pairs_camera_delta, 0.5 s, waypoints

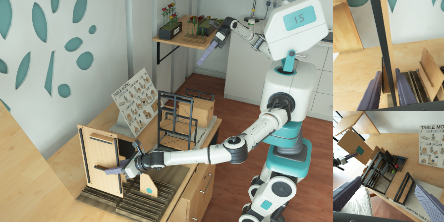R 184 -266 1861, -61 79 -4, -3 3 100, 128. L -241 249 1500, -80 23 56, 40 -49 78, 30. Base. Camera 1248, 2 -85 -52

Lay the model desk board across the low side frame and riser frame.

R: position x=+2 y=-1 z=-1 rotation rx=+0.1 ry=+0.0 rz=+0.2 | L: position x=+2 y=-2 z=-2 rotation rx=+0.2 ry=-0.3 rz=+0.4 grip=-30 | base forward=-87 left=+0 turn_left=-0.7
